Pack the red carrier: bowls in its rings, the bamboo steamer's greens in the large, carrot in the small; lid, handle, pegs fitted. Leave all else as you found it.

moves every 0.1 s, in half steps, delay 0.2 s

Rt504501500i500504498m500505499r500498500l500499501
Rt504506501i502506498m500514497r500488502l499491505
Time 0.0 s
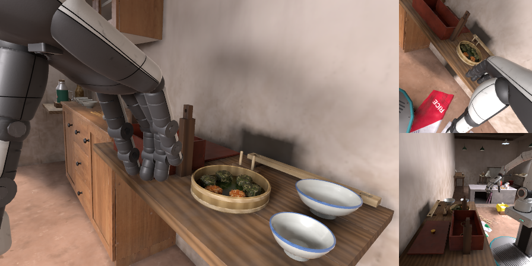C513 R473534306501600500550499587136t521485675i530648677m506649678r482650673l460647646e382430328

Rt503508501i502508497m500514497r498486503l496488506
Rt501507501i502510496m500514496r495486502l496488506
Ri501506497m500511496r495486501l497488505
Ri500505497m500509497r497486501l498488504
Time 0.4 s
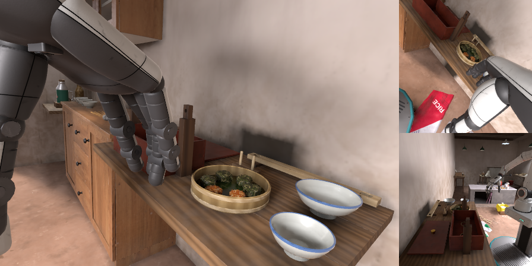C513 R473534306501600500550499587136t525493677i532658673m505665674r480635675l456635652e382430328

Ri500507497m500506499r499486500l498488504
Ri501511494m500504500r501487500l498487503
Ri501512493m500504500r502487499l499487503
Ri501510494m500504499r502487499l499487502
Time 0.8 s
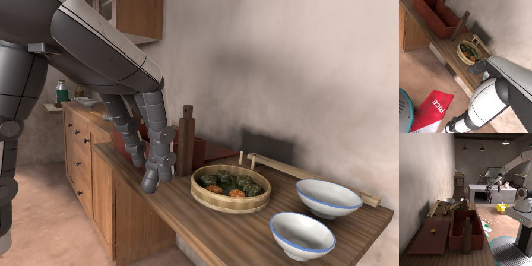C513 R473534306501600500550499587136t526494677i532665669m505675672r477619676l454621657e382430328

Rm500504499r502487498l500488501
Rr501487498l502488501
Rr501487497l504489500
Rr502488496l505489500
